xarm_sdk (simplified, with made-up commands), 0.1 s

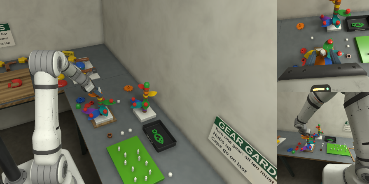R 461 410 217, 58 -6 -81, -11 -99 0, 46. Base. Camera 65 -543 1037, 46 63 -62, 83 -56 4
arm.set_servo_cartesian([461.2, 409.6, 217.5, -179.8, -36.0, -6.5])
arm.set_gripper_position(354)
base.move(0.0, 0.0, 0.0)

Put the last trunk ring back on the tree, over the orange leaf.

arm.set_servo_cartesian([444.7, 411.0, 236.3, -179.8, -36.0, -6.5])
base.move(0.2, 0.0, 0.0)
